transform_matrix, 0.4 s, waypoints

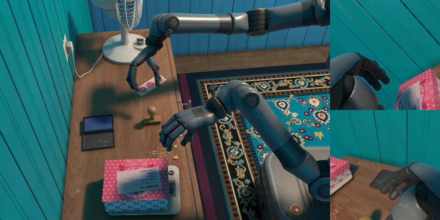R 731 -105 739, -22 63 -74, 95 31 -1, 58, tips 17 10 124, 27 84 125, 6 84 125, -16 84 121. L 640 184 789, 43 29 -85, -79 -32 -51, 56, tips 17 -11 124, 27 -83 125, 6 -83 125, -16 -83 121. Camera 660 836 1616, 1 -68 -73, -100 0 -1
right matrix: -0.219 0.952 -0.216 0.731 0.711 0.307 0.633 -0.105 0.669 -0.014 -0.743 0.739; gripper: 0.058; thumb: 0.017 0.010 0.124; index: 0.027 0.084 0.125; middle: 0.006 0.084 0.125; ring: -0.016 0.084 0.121
left matrix: 0.424 -0.795 0.435 0.640 -0.901 -0.323 0.289 0.184 -0.089 -0.514 -0.853 0.789; gripper: 0.056; thumb: 0.017 -0.011 0.124; index: 0.027 -0.083 0.125; middle: 0.006 -0.083 0.125; ring: -0.016 -0.083 0.121

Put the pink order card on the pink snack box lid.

done
